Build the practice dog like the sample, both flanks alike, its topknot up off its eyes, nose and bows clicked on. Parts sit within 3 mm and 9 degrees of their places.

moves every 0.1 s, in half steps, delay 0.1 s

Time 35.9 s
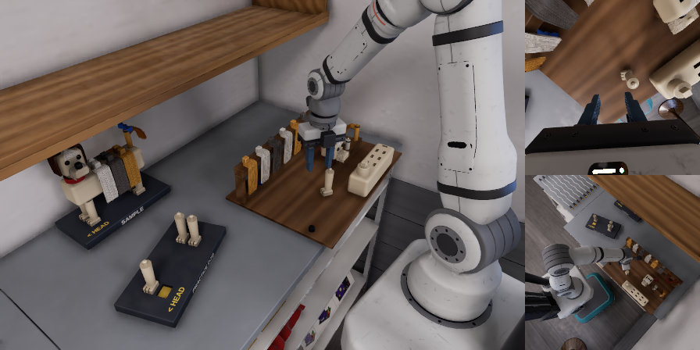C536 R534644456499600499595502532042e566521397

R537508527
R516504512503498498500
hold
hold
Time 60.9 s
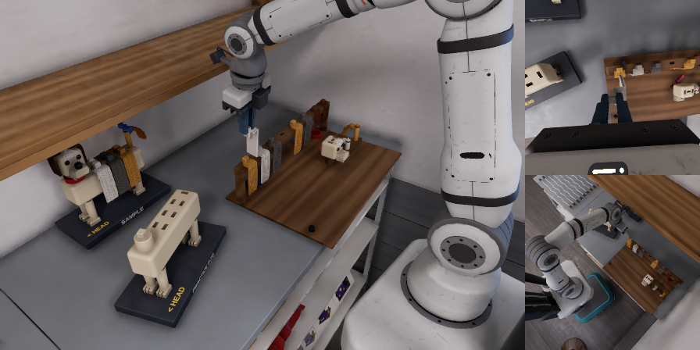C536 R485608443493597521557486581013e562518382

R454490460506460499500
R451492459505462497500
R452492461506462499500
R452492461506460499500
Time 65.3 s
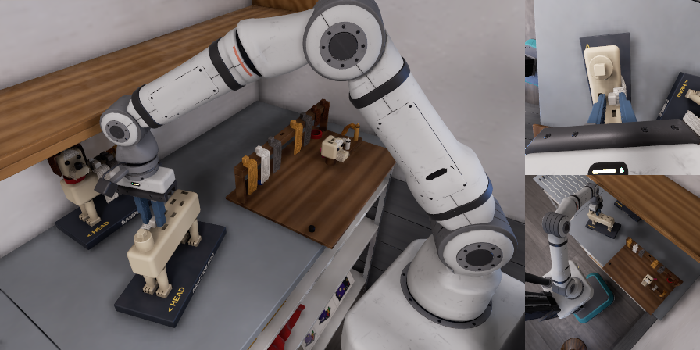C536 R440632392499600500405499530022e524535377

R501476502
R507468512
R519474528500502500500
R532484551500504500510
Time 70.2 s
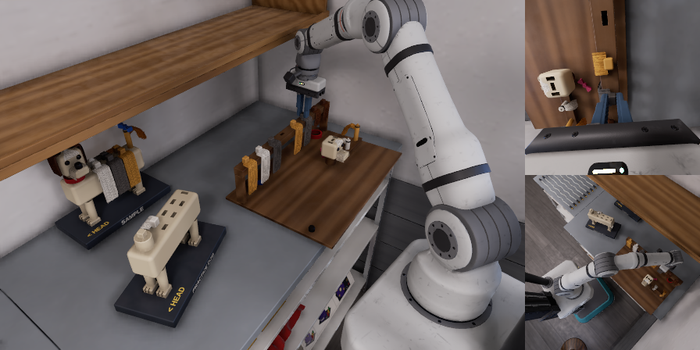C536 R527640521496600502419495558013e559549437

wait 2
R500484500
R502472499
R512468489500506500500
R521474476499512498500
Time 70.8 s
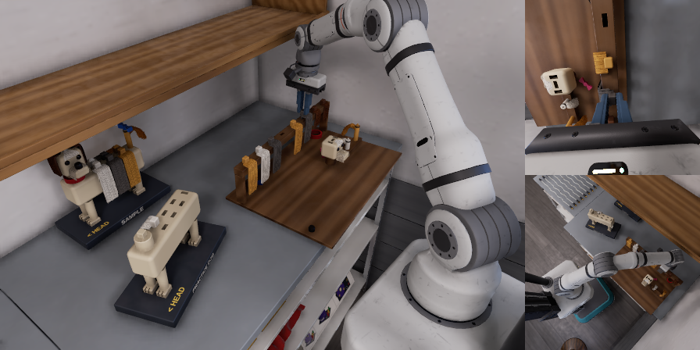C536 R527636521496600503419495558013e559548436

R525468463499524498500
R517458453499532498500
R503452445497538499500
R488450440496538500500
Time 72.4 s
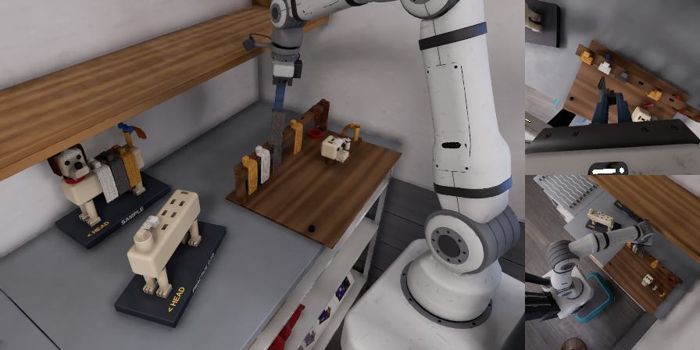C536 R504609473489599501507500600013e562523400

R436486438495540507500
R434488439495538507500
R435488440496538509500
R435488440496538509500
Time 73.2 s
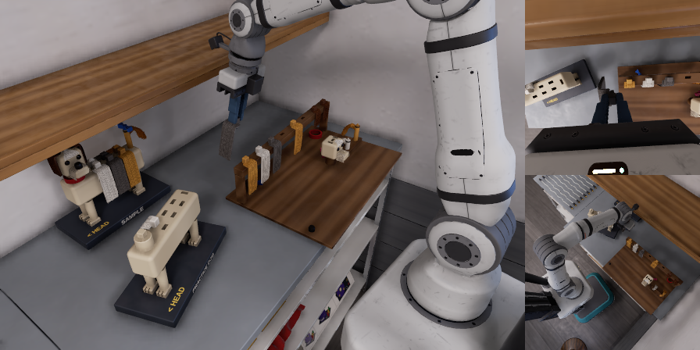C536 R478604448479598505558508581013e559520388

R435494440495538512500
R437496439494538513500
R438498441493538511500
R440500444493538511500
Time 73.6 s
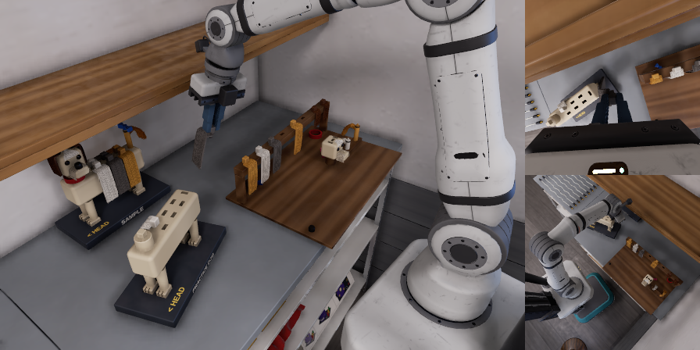C536 R465603435473596507577517562013e557520384

R442506443494538510500
R445510444493538508500
R450518446492538507500
R452524449491538505500
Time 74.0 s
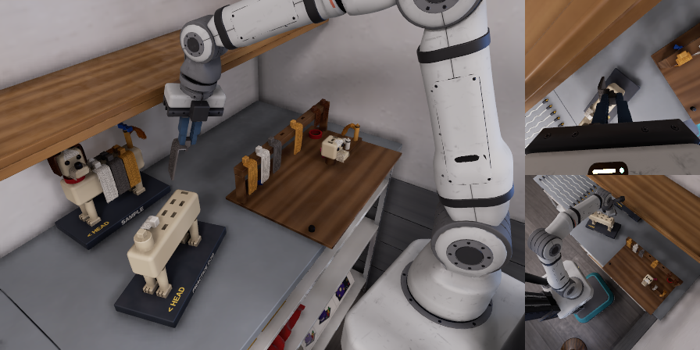C536 R453604423470595511589524538013e553521381

R459532450490538503500
R463536452490538499500
R473544458490538494500
R479546464488536491500
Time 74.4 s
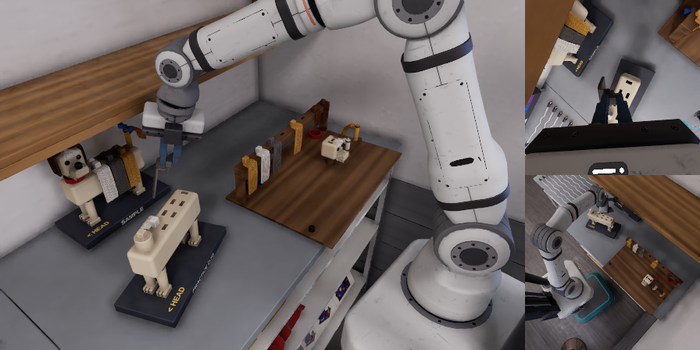C536 R445611413473595512596526512013e546523379

R485546467486534487500
R491546468484534484500
R494544469486532483500
R495538471486528483500
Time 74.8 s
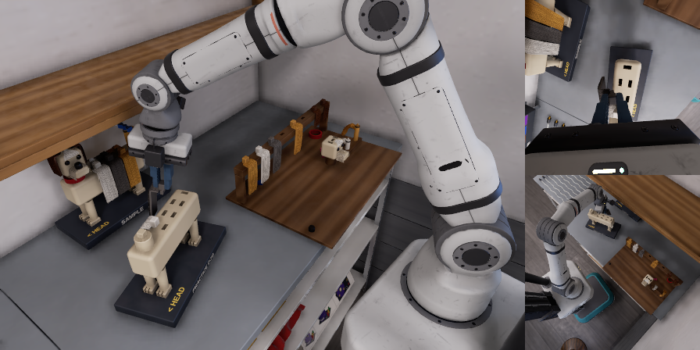C536 R442621406485599508598516485013e536528379

R495528475488522486500
R494520482491516489500
R498510489494508494500
hold
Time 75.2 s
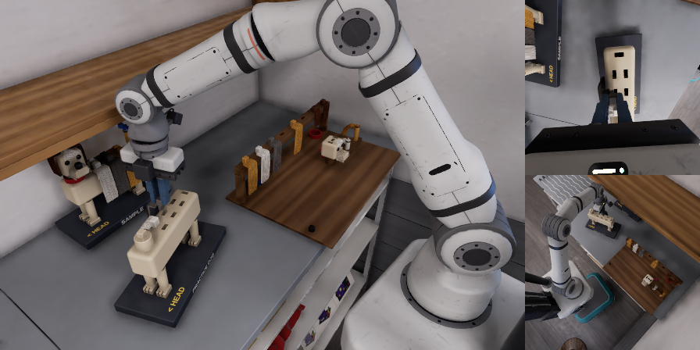C536 R441626402495600502595505471013e529532380

R502500499500500500500
hold
R500500500
hold
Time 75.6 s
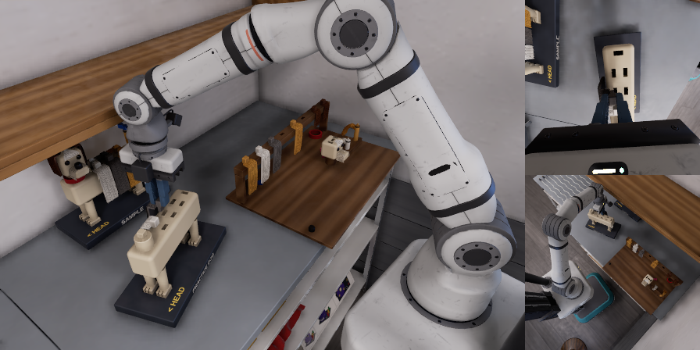C536 R441626401495600502595505470013e528533380

R504504500
R509510495
R507512496
R503510498
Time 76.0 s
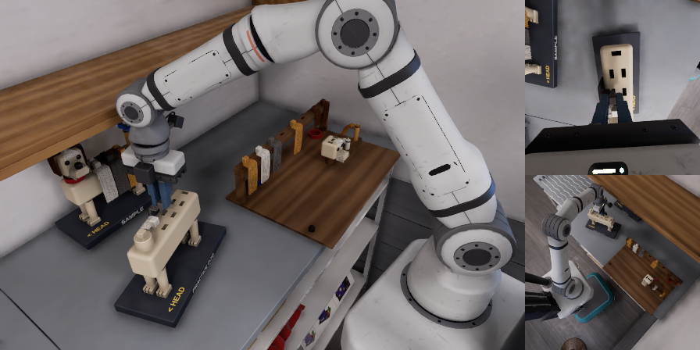C536 R442628401495600502595505470013e529533380

R500510500499500498500
R500512500498500497500
R501514502499500494500
R499514503499500494500
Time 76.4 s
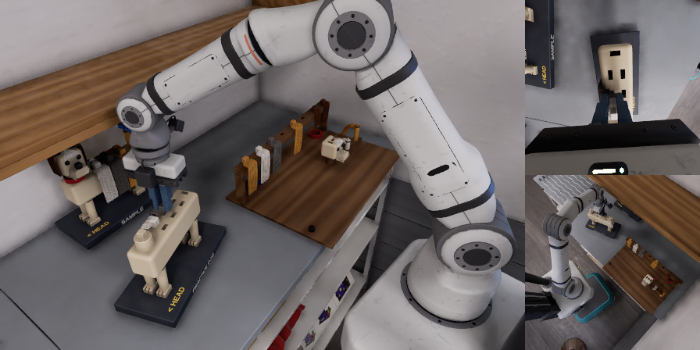C536 R442630401497600501595503470013e528533380

hold
R500502500499500498500
hold
hold
R500502500500500500510
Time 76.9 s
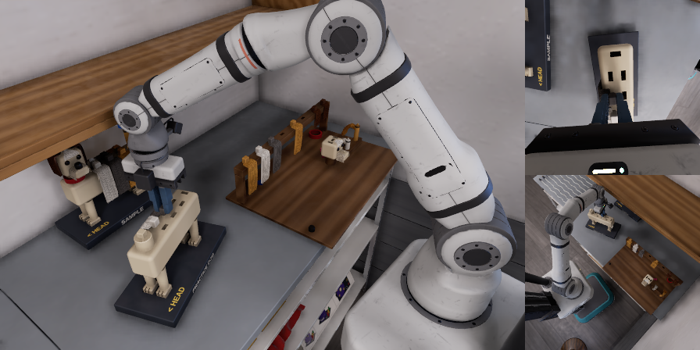C536 R442631401500600500596501470013e526535381

R500502500500500500509
hold
hold
R502496499
R502482499
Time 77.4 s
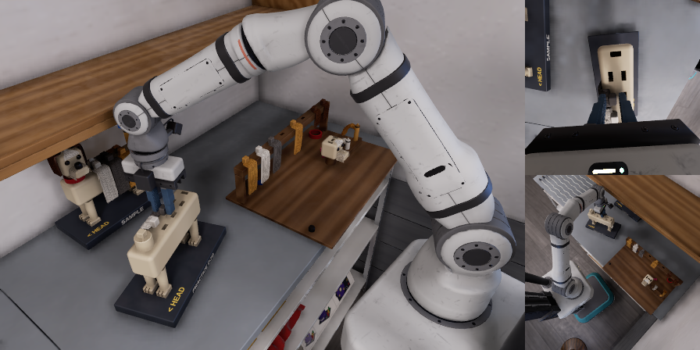C536 R442632401500600500596500470022e525535381

R502470503
R509470516
R519478533498502501510
R535486556497504502500
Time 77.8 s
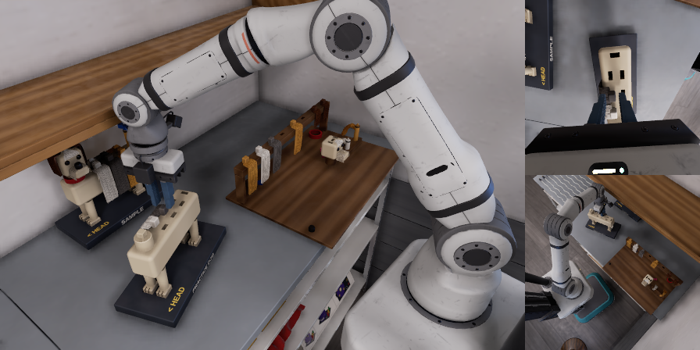C536 R443627402500600500596500470022e527534381

R548492574497506502500
R558498584497508502500
R563500588498508504500
R565504589497508502500
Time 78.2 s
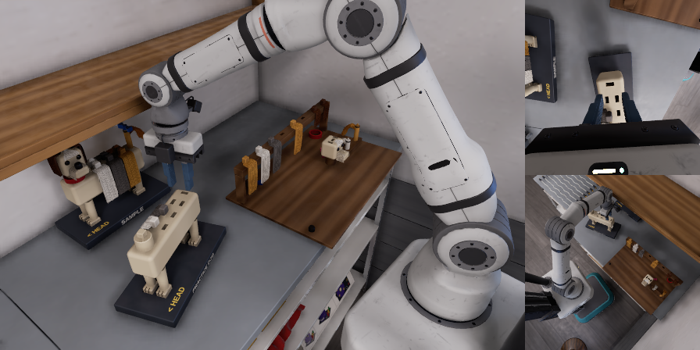C536 R452626416498600498594501467032e533531386

R565504589497508502500
R565506589498506501500
R567506588498506501500
R567504588498508501500
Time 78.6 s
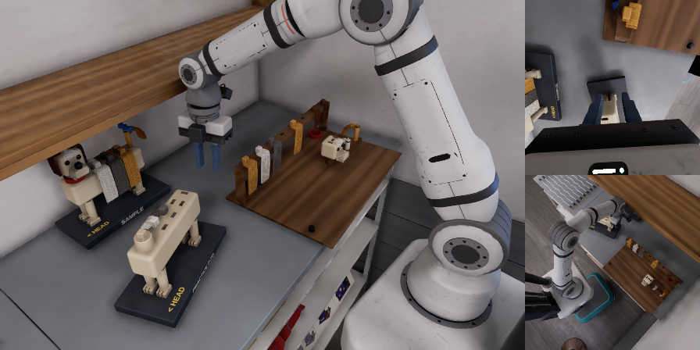C536 R465627435496600496592502462032e540529393

R565504589497508502500
R565506589497508502500
R565506589498508501500
R564508587498508501500
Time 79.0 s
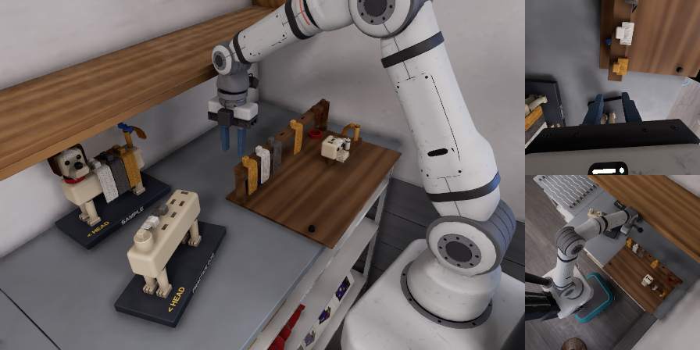C536 R478628453494600493590503457032e545529401

R564506587499508503500
R567506588499508503500
R567506588498508501500
R565508589497508502500
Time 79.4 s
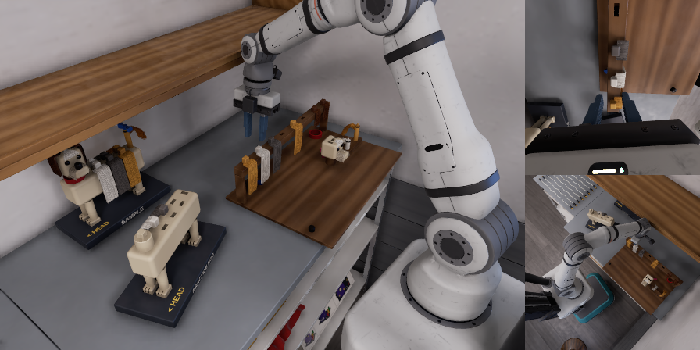C536 R491629471492599493588504452032e550532410

R565508589497508502500
R567508588499508503500
R566506586499508503500
R563506586499508503500
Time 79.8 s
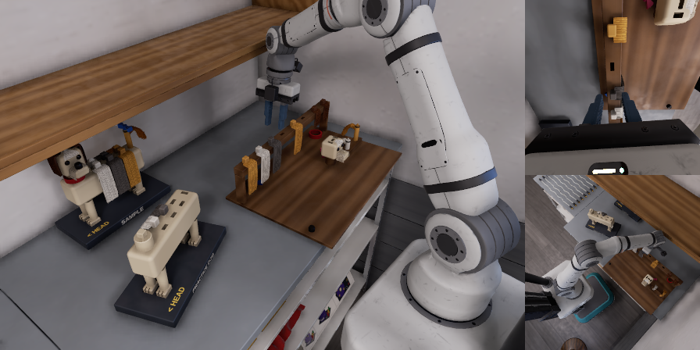C536 R505631490490599491585504447032e554536421

R559506582497508502500
R546506564
R535504544498504501500
R517500522
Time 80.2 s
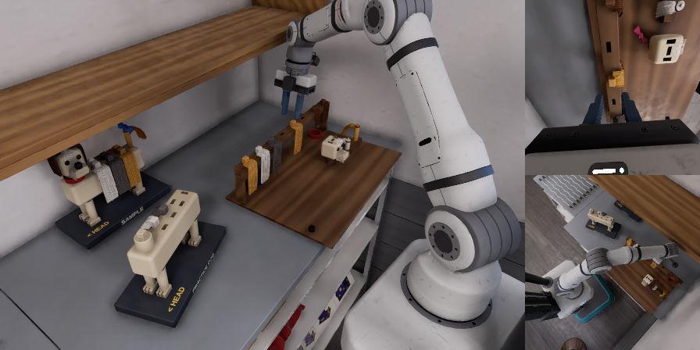C536 R517632506488599489582504443032e558543431

hold
hold
R499500498
R500502500500500500494
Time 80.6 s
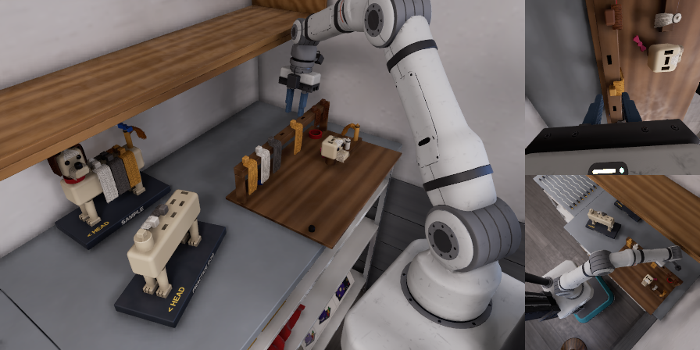C536 R519632509487599489581504442032e559545433

R499514498
R495528496
R495536496
R495534496
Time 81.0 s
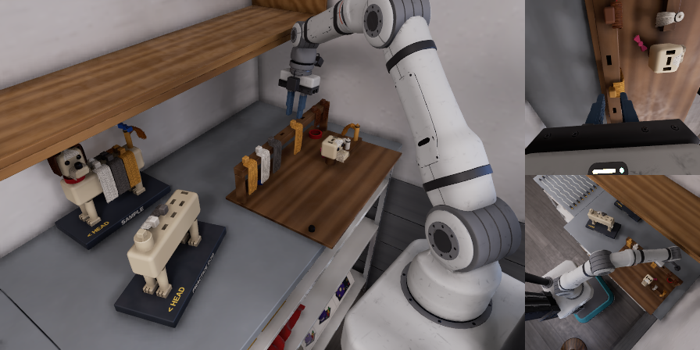C536 R518635509487599489581504442026e558545433

R498522497
hold
hold
R500498500502500499474
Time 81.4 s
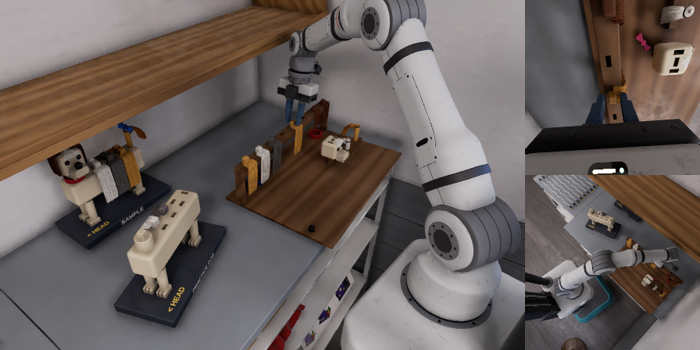C536 R518640508487599489581504442026e558546434

hold
hold
hold
hold
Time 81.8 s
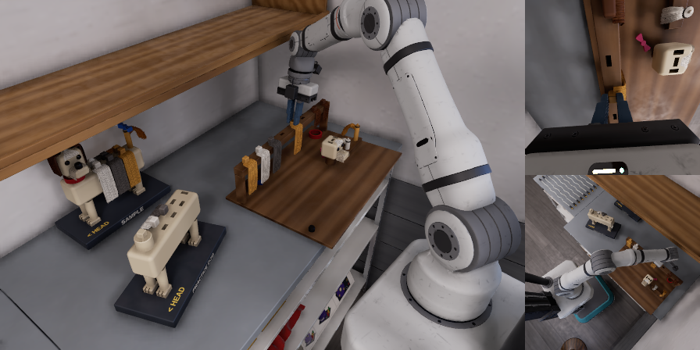C536 R518639508488599490581504442013e557546434

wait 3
R500484500
R501472497
R505472488502494499500
R508482477501488497500
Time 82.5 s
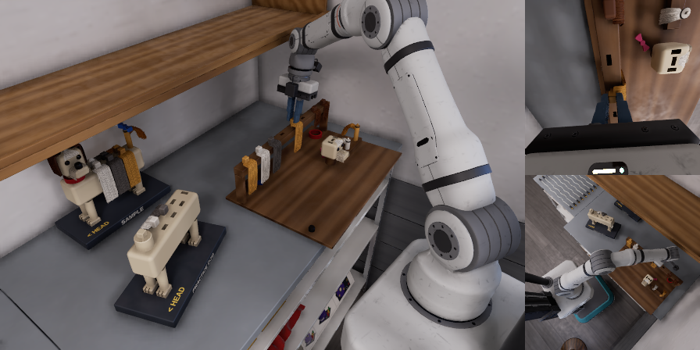C536 R518637508488599490581504442013e558545433

R504484467501478495500
R499482459502470492500
R495478455504464491500
R494474453504462491500
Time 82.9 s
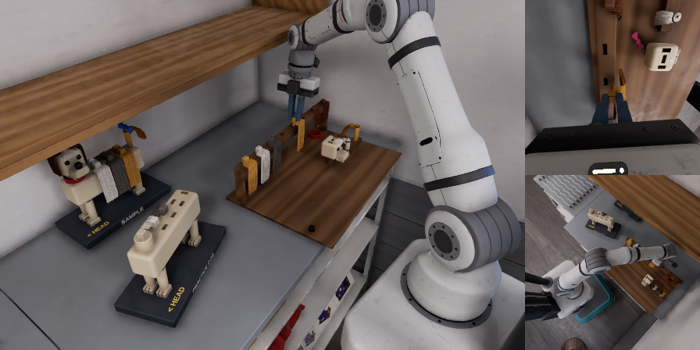C536 R519633502492599490589502454013e558541428

R492472454504460491500
R491474452502460492500
R489472453502460492500
R487472454501462490500
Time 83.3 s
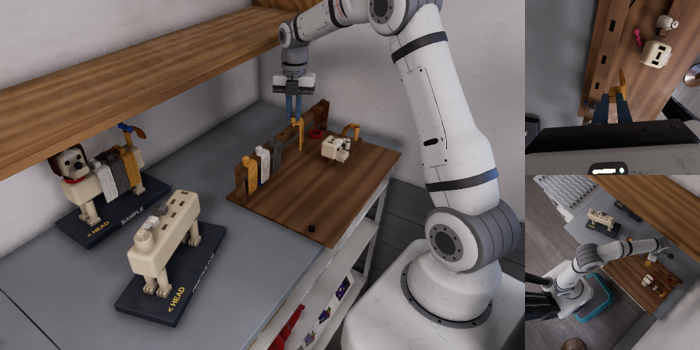C536 R517628492501600492598497480013e557535420

R486470455503462489500
R483470454503462489500
R481470455503460489500
R479470456501460490500
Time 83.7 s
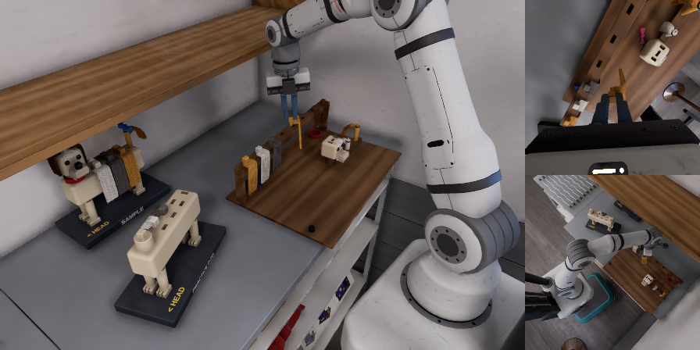C536 R514622483510599496599490507013e555530412

R478472457502462492500
R476474458502462492500
R472474459502462492500
R468476461502460492500
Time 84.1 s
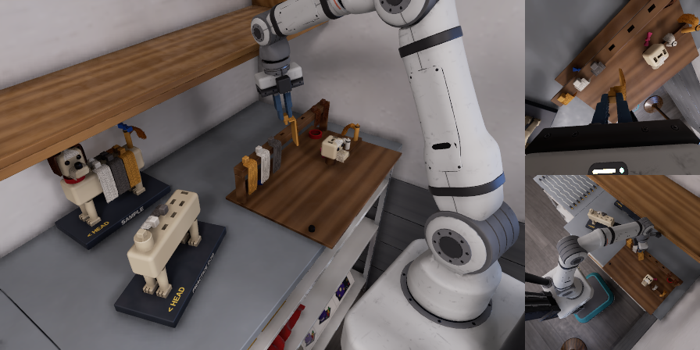C536 R510616474517599502593484534013e554527404

R466478462502460492500
R465480463502460492500
R461482465503462494500
R461484465503462494500
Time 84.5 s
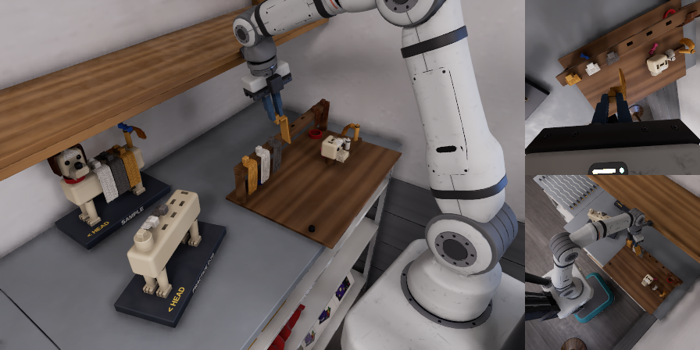C536 R503612466521597509578478558013e553525398

R459486466503460494500
R459486466503460494500
R458488467504460495500
R459490468504460495500
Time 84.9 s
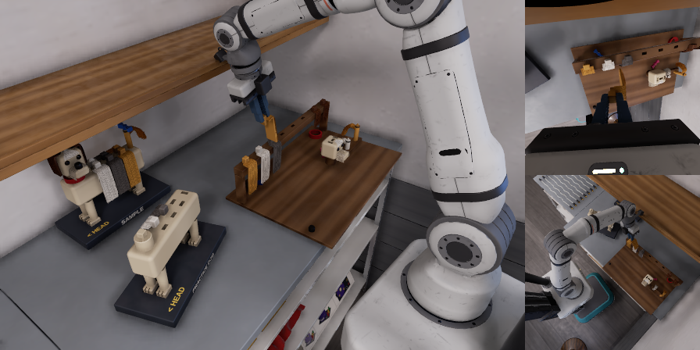C536 R495609459522596518558473577013e551524393

R458494467501460495500
R456498468501460495500
R456502468502460496500
R459504466504462495500
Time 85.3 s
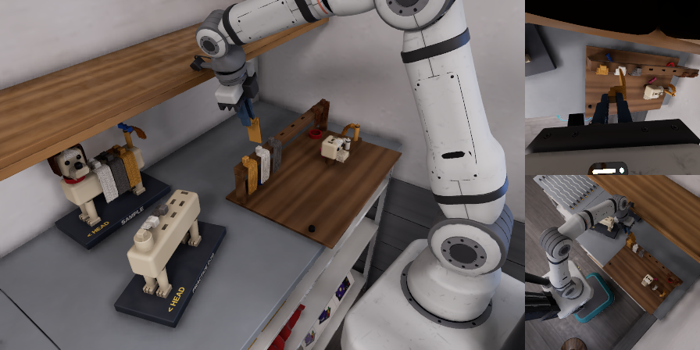C536 R486607452519595526533469589013e549524389

R461506465504462495500
R459510466501460495500
R460514467500460496500
R460518467500460496500
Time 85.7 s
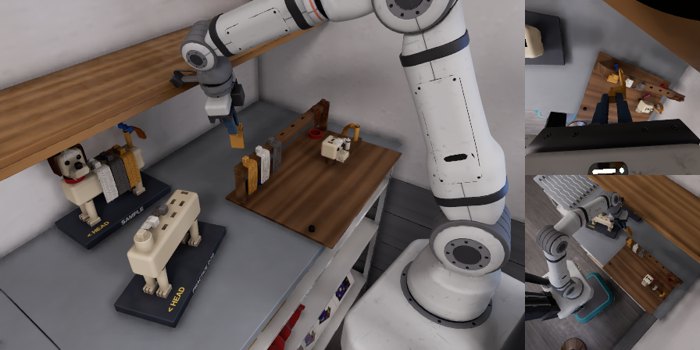C536 R478609445515593533506466594013e547524385

R460522467502460496500
R460524470502460496500
R459526473501460497500
R455526475498460497500
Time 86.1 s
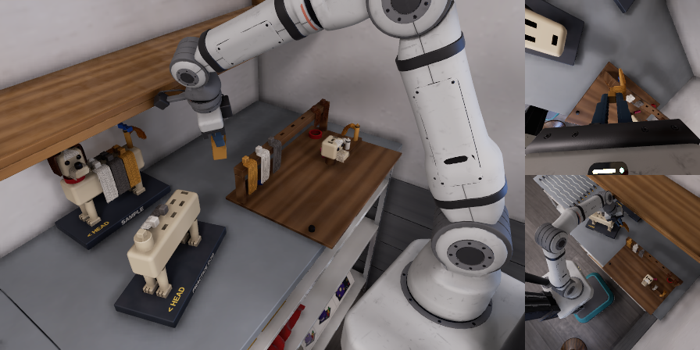C536 R469613439508593537479465591013e545524383

R455528475498460497500
R454528476498460497500
R456526477497460495500
R455522475496460493500
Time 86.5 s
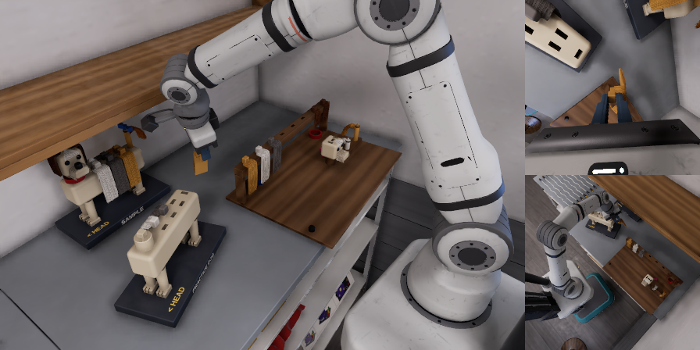C536 R460619433500593537453467582013e541526382

R458520471493462492500
R460516470493462492500
R464510465491462492500
R466506462489462488500
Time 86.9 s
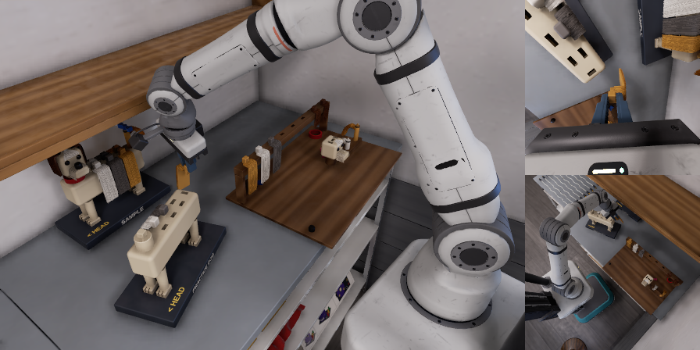C536 R452623428495594533431473567013e535529382

R472506459488464486500
R478506457488464486500
R485506453486466487500
R489506453487468489500
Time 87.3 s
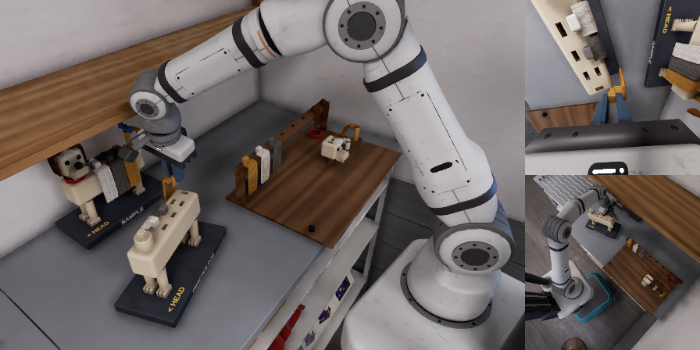C536 R446625419496597524413485548013e531531382

R494506462490474490500
R497504471493482492500
R500502484495490496500
hold
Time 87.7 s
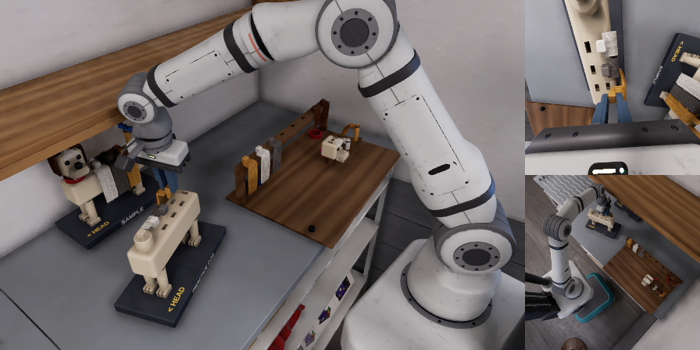C536 R444626411499599517405494531013e528533381

hold
hold
R504508500
R509516499
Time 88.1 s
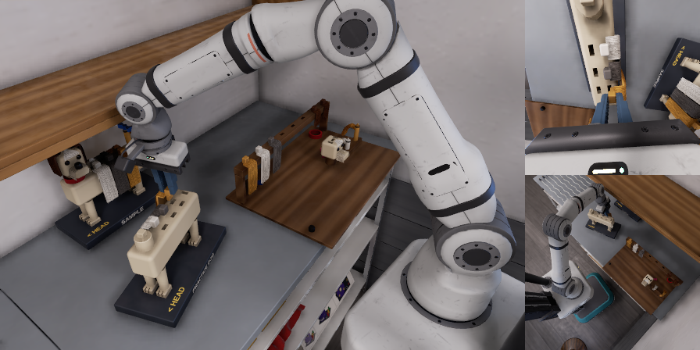C536 R444626411500599515405495530013e528533381

R509518499
R504514500501500497500
R500516500499500494500
R498518501498500492500
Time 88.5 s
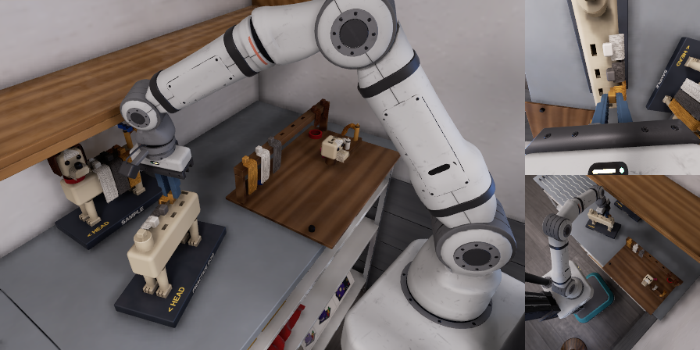C536 R446629411500599516405496530013e528533381

hold
R500502500
hold
hold
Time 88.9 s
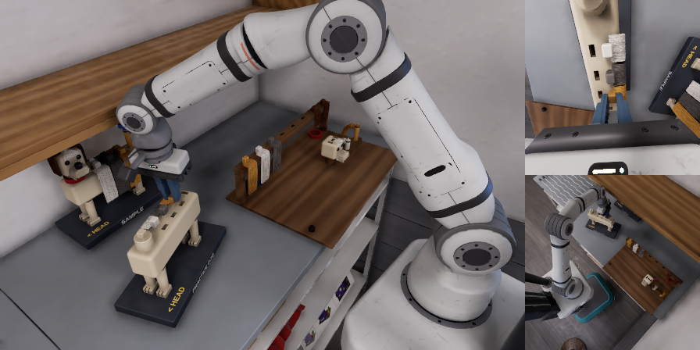C536 R445631411504599515405499530013e526535381

R502502499500500500510
R502502499500500500509
hold
R500502500
hold
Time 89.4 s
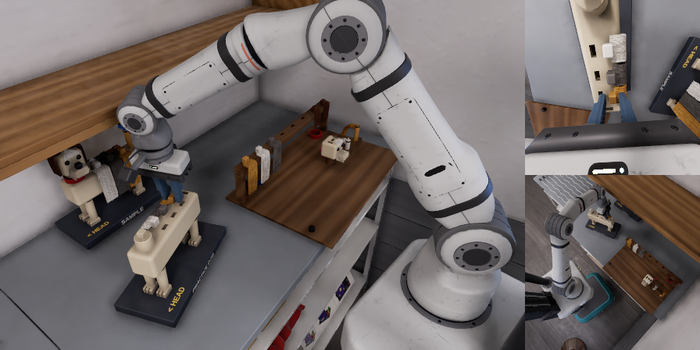C536 R446631411504599515405499530022e526535381

hold
R500490500
R499474503500502500500
R505466509501506502500
R513472518499516503500
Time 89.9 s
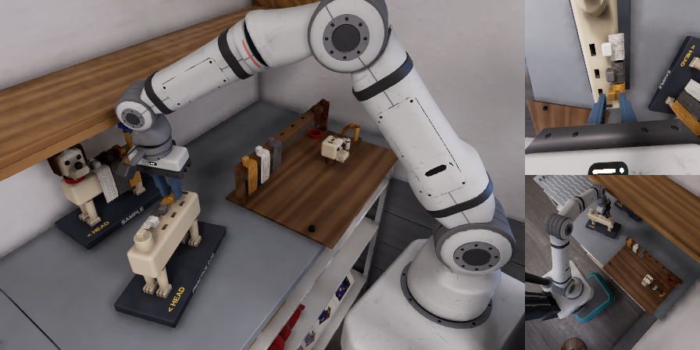C536 R445628411504599515405499531022e526534381

R520482530498526504513
R527490540498534504500
R534498543499538505500
R537500543499540505500
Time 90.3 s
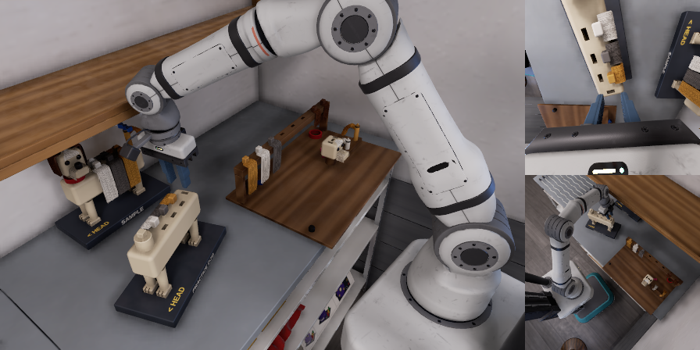C536 R450625418504599513412497548033e530532383

R537502543499540505500
R538504545498540504500
R539506544498540504500
R538506542498540504500
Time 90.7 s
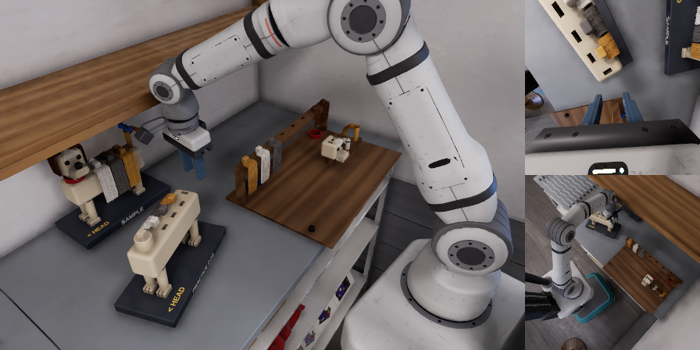C536 R457626427503599510430495571035e534531387

R537506543499540505500
R535506544500540504500
R536506546499542503500
R535506544498542504500
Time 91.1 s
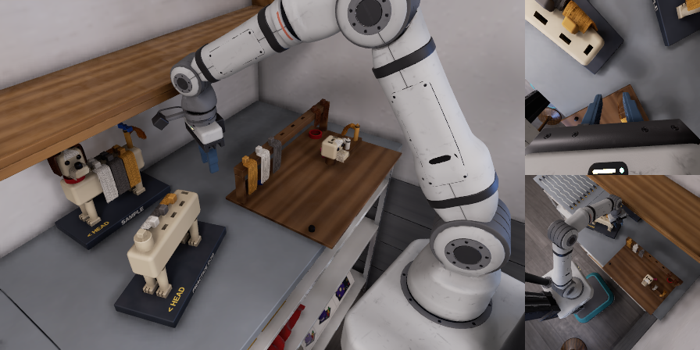C536 R465627436503600508453494588035e538530391

R535506544498540504500
R537506543499540505500
R536506546499540505500
R536506546498540504500
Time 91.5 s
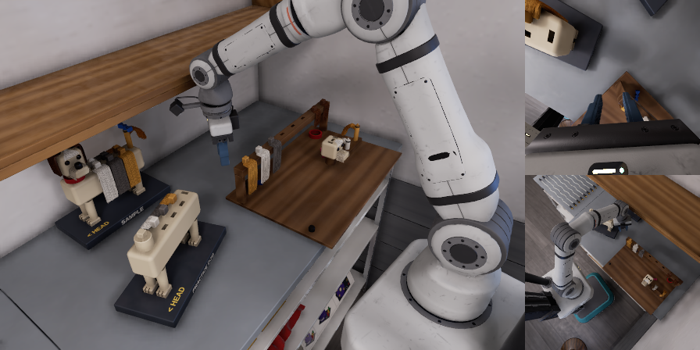C536 R472628445501600506481495598035e541529395

R535506544498540504500
R535508544499540503500
R537506543499540503500
R535506544499540503500
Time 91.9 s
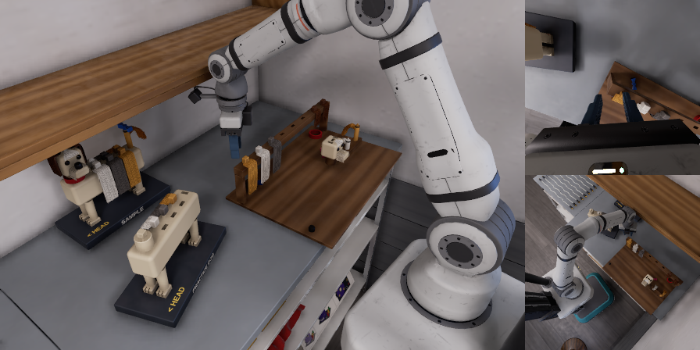C536 R479630455500600504509496600035e543529399

R535506544499542505500
R535506544499542505500
R537506543498540504500
R534506543499538503500
